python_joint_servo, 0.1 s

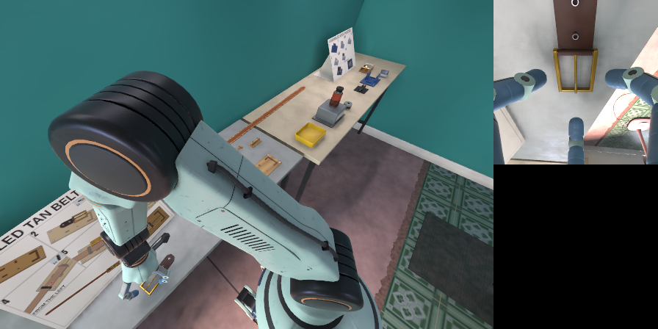R joints -34 31 120 27 19 -155, 315 298 41, -5 24 -97, -95 28 12, 66, tips 0 -41 144, 36 21 144, -35 21 144. Torso joints 269. Base. Head -47 50. Camera 26 154 714, 44 -47 -77, -73 -69 0
arm.servo_j([-0.588, 0.534, 2.090, 0.479, 0.340, -2.713])
arm.gripper.move(0.066)
arm.move_thumb(0.000, -0.041, 0.144)
arm.move_index(0.036, 0.021, 0.144)
arm.move_middle(-0.035, 0.021, 0.144)
torso.move(0.269)
base.move(0.000, 0.000, 0.000)
head.move(-0.815, 0.876)

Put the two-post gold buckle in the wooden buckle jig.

arm.servo_j([-0.587, 0.546, 2.090, 0.499, 0.327, -2.734])
arm.gripper.move(0.067)
arm.move_middle(-0.036, 0.021, 0.144)
